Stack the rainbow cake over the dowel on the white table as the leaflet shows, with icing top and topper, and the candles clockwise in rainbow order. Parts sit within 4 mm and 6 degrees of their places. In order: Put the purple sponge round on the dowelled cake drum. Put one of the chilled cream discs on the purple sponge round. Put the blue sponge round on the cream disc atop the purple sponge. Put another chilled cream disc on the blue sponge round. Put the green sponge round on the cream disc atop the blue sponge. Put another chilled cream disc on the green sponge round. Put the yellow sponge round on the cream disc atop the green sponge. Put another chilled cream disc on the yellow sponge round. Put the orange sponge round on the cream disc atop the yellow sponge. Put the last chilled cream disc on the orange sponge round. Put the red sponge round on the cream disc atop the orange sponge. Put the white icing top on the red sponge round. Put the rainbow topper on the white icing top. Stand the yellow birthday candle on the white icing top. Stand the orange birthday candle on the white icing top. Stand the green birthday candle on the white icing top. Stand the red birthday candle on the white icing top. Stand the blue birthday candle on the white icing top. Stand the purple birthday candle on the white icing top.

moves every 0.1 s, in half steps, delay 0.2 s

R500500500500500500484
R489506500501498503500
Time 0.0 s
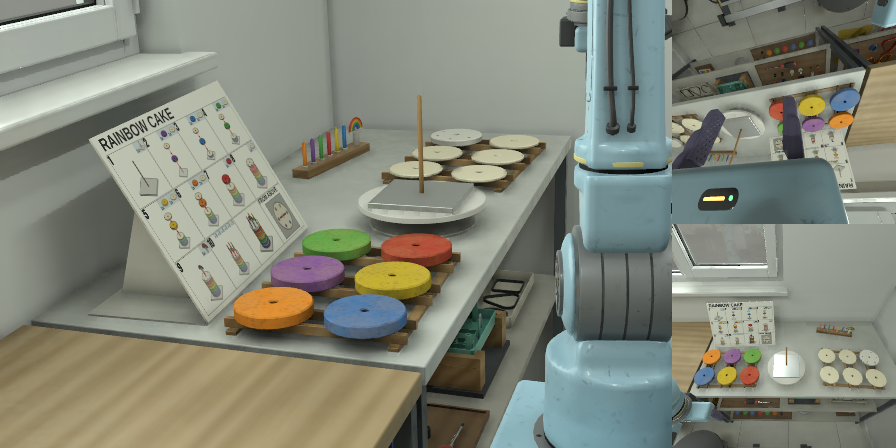C518 R583570578499600500464500407072e570496501

R475518499503496510468
R456530499505494515500
R441538498507492517478
R427546497507492517500
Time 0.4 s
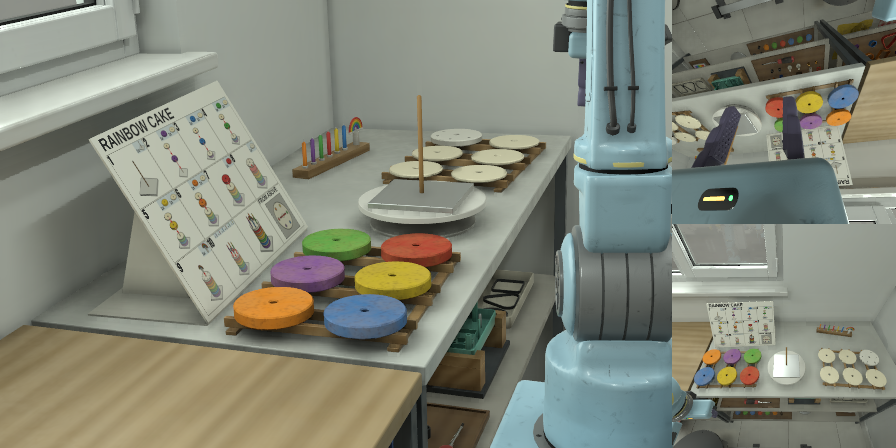C518 R578574578493600502467500406040e569496501

R416552497508492518500
R406558496510490519500
R403560490511490517500
R398562488512492513500
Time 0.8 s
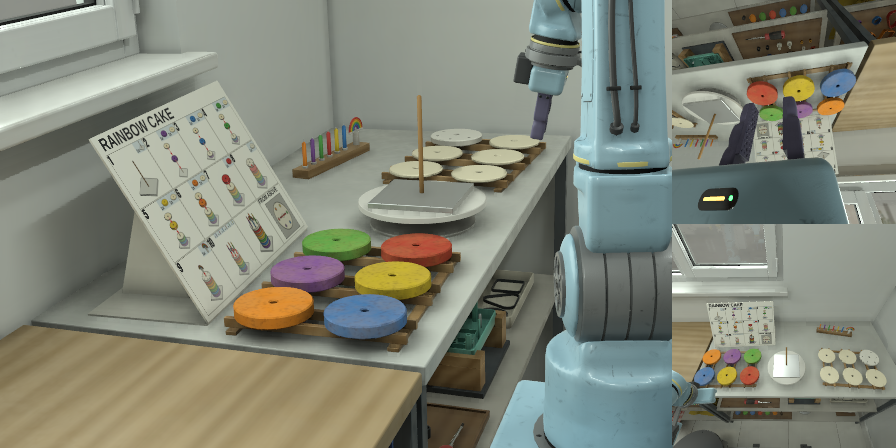C518 R559585578480598507474502404030e568497502

R392564486513492511500
R392564482516494508500
R395562479518496504500
R394560474520496503500
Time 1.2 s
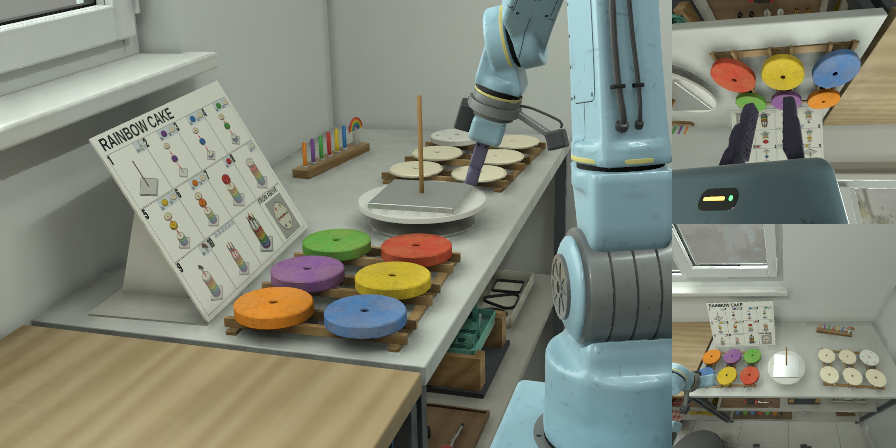C518 R537599575472595515479509403030e564497506

R396558471523496502500
R405552468523496500500
R420542469521496501500
R427538471521498501500
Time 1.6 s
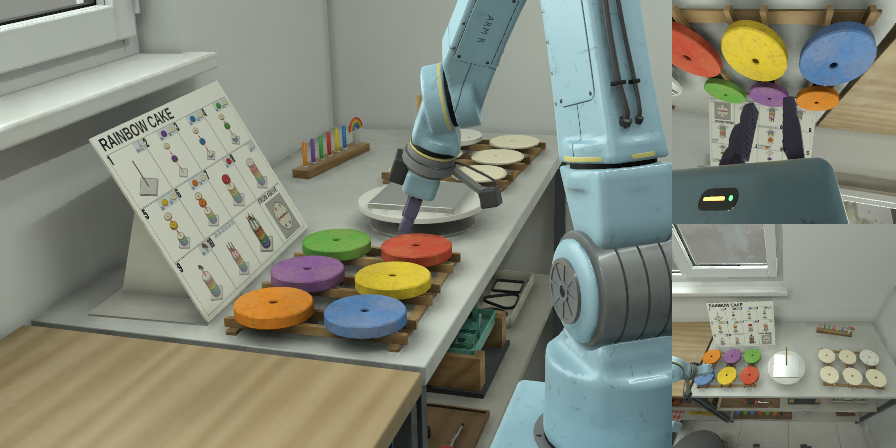C518 R515612569471591529482525405030e556500513

R424538468524498498500e434518518
R421540461527498495500e417524517
R428538459531500492500e406530508
R435532462533502491500e401532496
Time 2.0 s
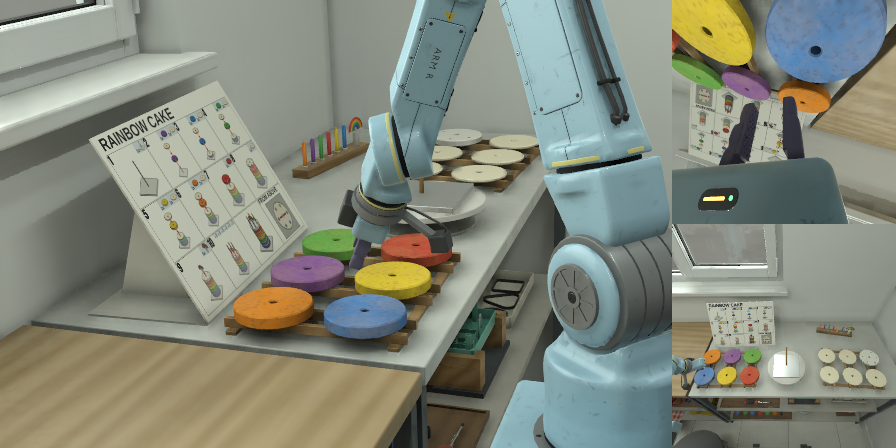C518 R498621562472585544484542410030e542504518

R442530460534504489500e397538486
R447530459536504488500
R449528460540504485500
R450526461545506482500
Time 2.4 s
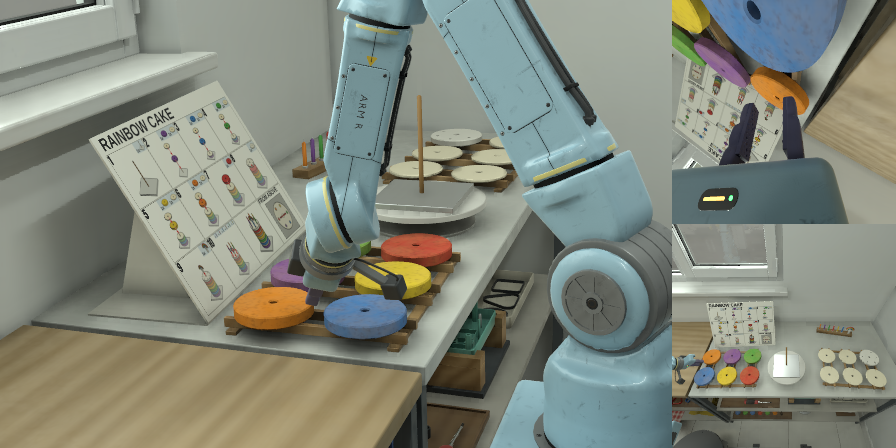C518 R484628552482570569488568427030e519512515

R455524465545508482500
R464522470545508482500
R473518480542508485500
R485514495534506489500
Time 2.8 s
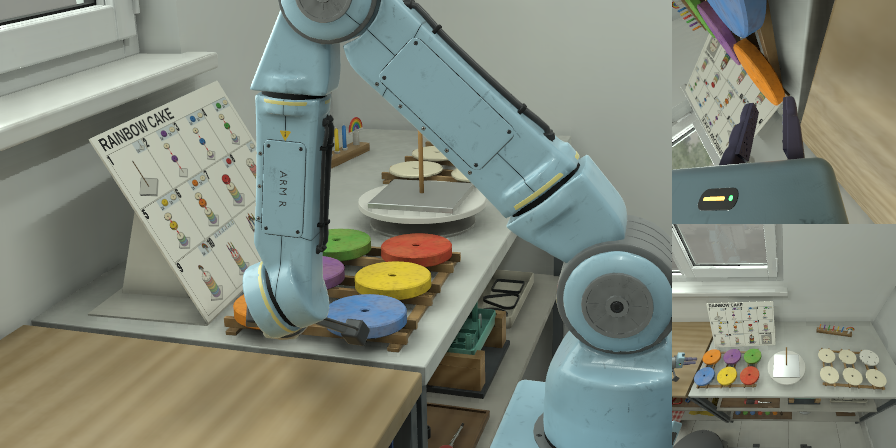C518 R475633545493549587495587451030e494527500

R491510507525506490500
R498504510515504495500e479528492
hold
R501500503
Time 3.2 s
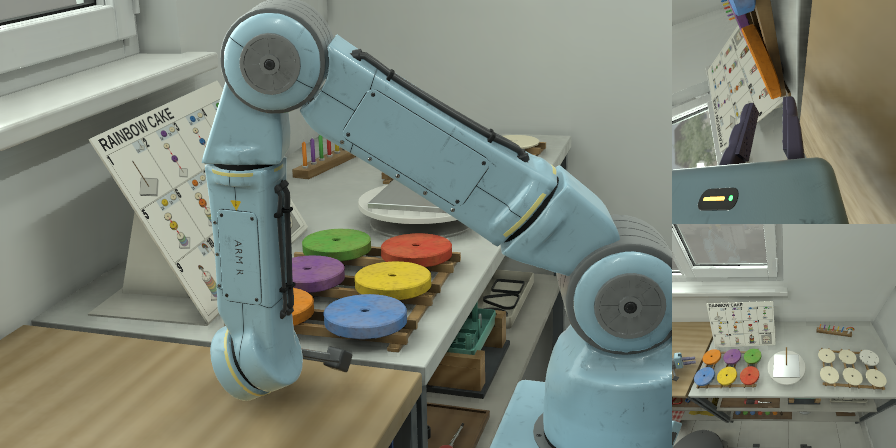C518 R473635545499531595500595469030e485538493

hold
R499500502
R499502521
R496506545
R497512554
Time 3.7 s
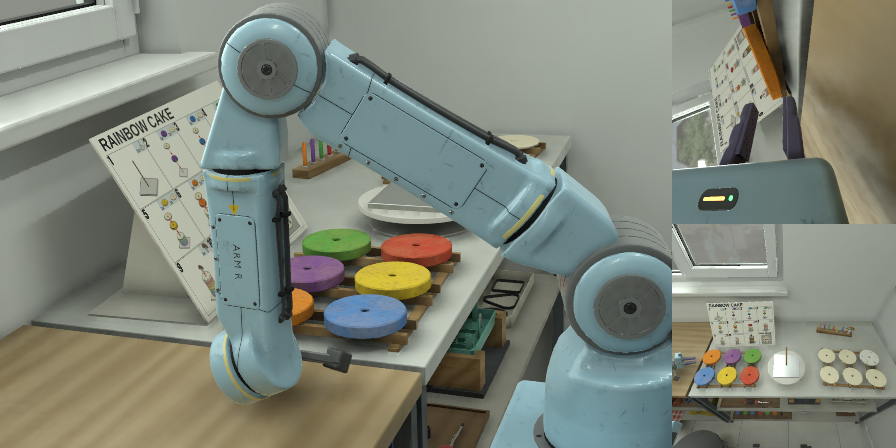C518 R473635547499531595500595469030e485538495

R500514553
R499510544
R500508536500500500500
R500504523
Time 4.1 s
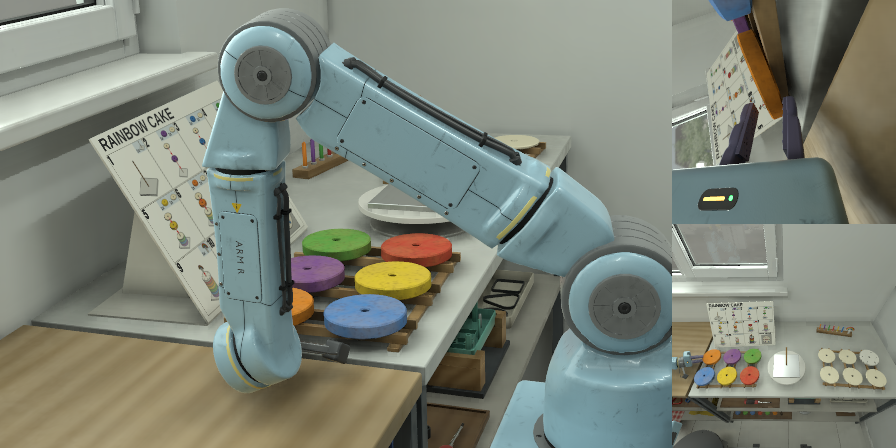C518 R473637559499531595500595469030e484541502

R500500513
R501492504506500502500
R499486502515500505500e491508488
R501482503518502509500
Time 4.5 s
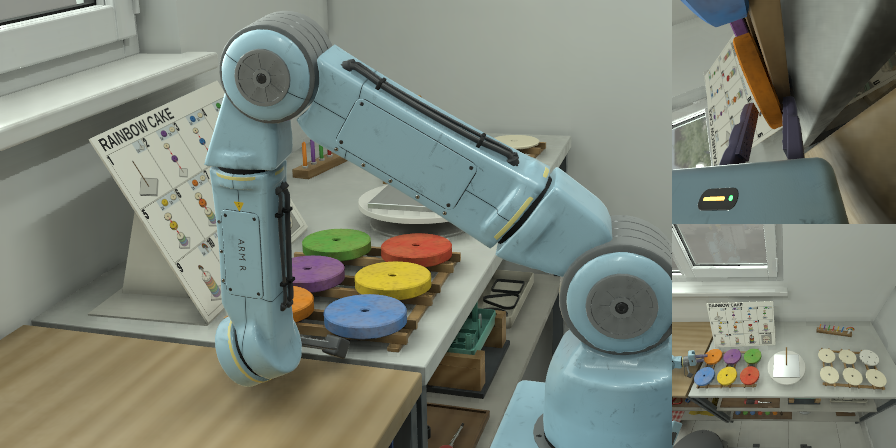C518 R473637562499528596499596472030e484542504

R501484503518502509500
R500488500
R500496500506500502500
hold
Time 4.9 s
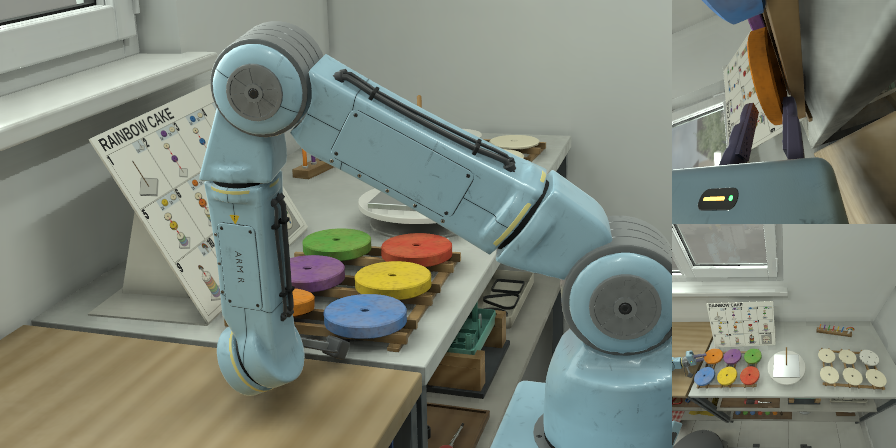C518 R473633562499518598494598482030e482544501

R500502500500500500493
R500500500
hold
hold
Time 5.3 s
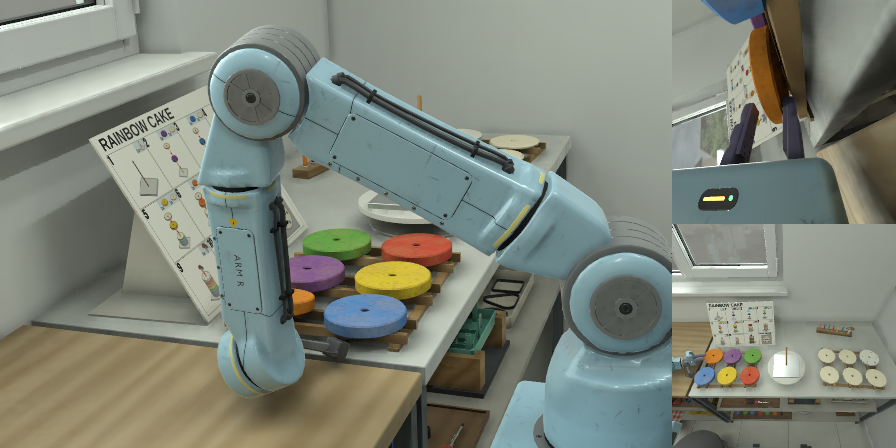C518 R473634562499517599494598483023e481544500

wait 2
R500500500500500500496
hold
R500498500500500500496
hold
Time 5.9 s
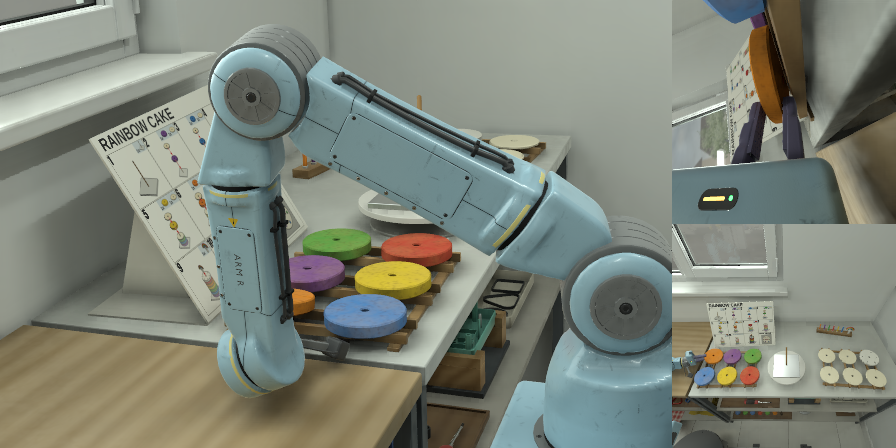C518 R473634562499517599494598483019e481544500

R500498500
R500496500
R500490500
R501480496505500498500
